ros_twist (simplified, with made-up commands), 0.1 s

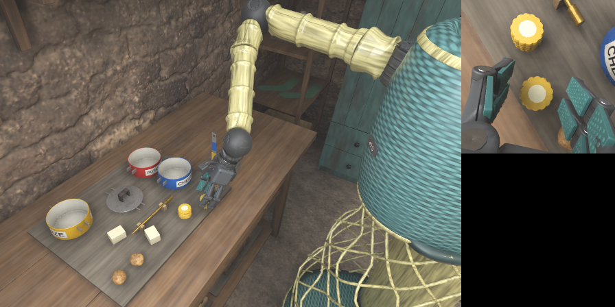R 632 -74 58, 41 12 -91, 25 -97 -1, 67. Base. Camera 534 633 824, 2 -77 -63, -100 -6 4

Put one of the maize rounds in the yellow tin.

twist: {linear: {x: 0.000, y: -0.002, z: -0.037}, angular: {x: 0.00, y: 0.00, z: 0.00}}
gripper: {position: 0.067}
cmd_vel: {linear: {x: 0.000, y: 0.000}, angular: {z: 0.00}}
